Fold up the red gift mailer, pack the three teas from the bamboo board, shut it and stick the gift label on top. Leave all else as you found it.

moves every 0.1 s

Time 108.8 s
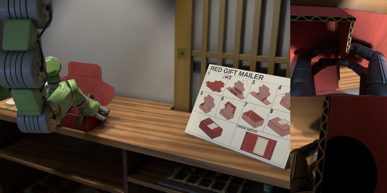C518 R450638598537570562412504548007t518488629i518511628m482510627r482488628e421590483 L401639617500596527411487544000t518509630i518493630m482490630r482505630e347584546

R500514499503500498500i500498499
R501516499503500497500
R501517498503500497500
R502518498504500497500
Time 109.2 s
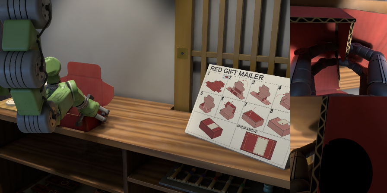C518 R450638598536570562412504547007t518488629i518510628m482510627r482487628e422590483 L401639617500596527411487544000t518509630i518493631m482490630r482505630e347584546

R502518498
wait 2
Lt500497498
Rt500501499
hold
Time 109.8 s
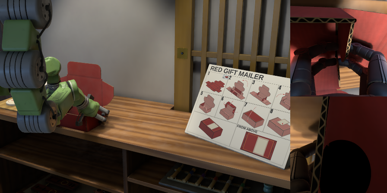C518 R450638598535571562412504546007t518487629i518510628m482509627r482486629e422590483 L401639617500596527411487544000t518509630i518493631m482490630r482505630e347584546

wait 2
L501500503
L502500503
L502500503
hold
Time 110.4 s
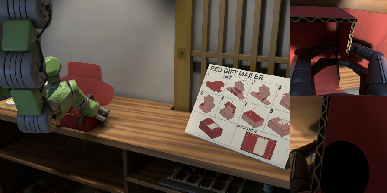C518 R450638598535571562412504546007t518487629i518510628m482509627r482486629e422590484 L401639617500596527411487544000t518509630i518493630m482490630r482505630e348584546

hold
L500501502i500505497m500505498r500493496
hold
L501501502
hold
Rm500499500r500506498 Lr500494496
R502515498505501497500t500506497i500492496m500493497r500512495 L501500502t500499499i500502499m500502499r500497498
R502511498504502498500t500511494i500486491m500487492r500518490 Lt500501500i500499500m500499500r500500501
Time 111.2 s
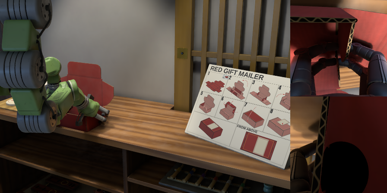C518 R450639598535571561412503546006t518487629i518509628m482508627r482486629e422590484 L401639617500596527411487544000t518509630i518493630m482489630r482505630e348584546

R501507498503502499500t500511493i500486490m500487491r500519488 L501499502t500501500r500501500
R500502498502501499500 L501499501r500500499
R499499498502500500500r500518489 L500498499i500499500r500501499
R499497498502500500500 L500496497t500502500i500498500m500498500r500502500
